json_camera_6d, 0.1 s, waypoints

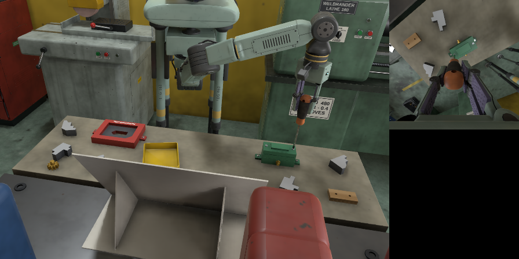R 344 -75 1012, -3 84 54, -75 -38 55, 31. Base. Camera 1594, 3 -84 -54
{"arm": {"position": [0.344, -0.075, 1.012], "rotation": [-0.662, 0.385, -0.643, -0.749, -0.376, 0.546], "gripper": 0.031}, "base": [0.000, 0.000, 0.000]}

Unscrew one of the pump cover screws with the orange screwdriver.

{"arm": {"position": [0.344, -0.072, 1.014], "rotation": [-0.390, 0.488, -0.780, -0.920, -0.238, 0.311], "gripper": 0.022}, "base": [0.000, 0.000, 0.000]}
